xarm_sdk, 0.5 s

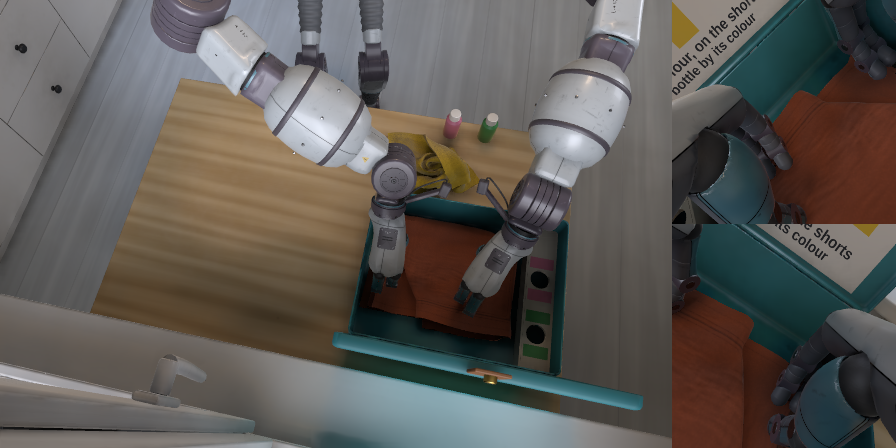R 892 104 802, 1 0 -100, 98 -21 1, 10, tips 22 43 152, 30 72 154, 6 75 154. L 929 277 804, 1 1 -100, -85 53 0, 39, tips 22 -28 154, 29 -88 155, 6 -88 154. Camera 1217 38 1873, -37 -4 -93, 0 100 -4
right.set_servo_cartesian([891.6, 104.0, 802.4, 179.6, -0.1, 78.0])
right.set_gripper_position(74)
right.move_thumb(21.8, 42.8, 152.0)
right.move_index(29.6, 72.0, 153.6)
right.move_middle(5.9, 75.2, 153.7)
left.set_servo_cartesian([928.6, 277.5, 804.2, -179.8, 0.5, -122.0])
left.set_gripper_position(279)
left.move_thumb(21.6, -28.5, 153.6)
left.move_index(29.4, -88.0, 154.7)
left.move_middle(6.0, -87.9, 154.4)

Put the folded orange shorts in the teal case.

right.set_servo_cartesian([890.9, 103.4, 792.8, 179.6, 0.1, 78.0])
right.set_gripper_position(0)
right.move_thumb(22.5, 52.2, 149.9)
right.move_index(29.6, 65.1, 152.3)
right.move_middle(5.9, 70.7, 153.0)
left.set_servo_cartesian([928.6, 276.7, 795.5, -179.7, 0.5, -122.0])
left.set_gripper_position(282)
left.move_thumb(21.7, -28.1, 153.7)
left.move_index(29.4, -88.1, 154.6)
left.move_middle(6.0, -88.0, 154.3)
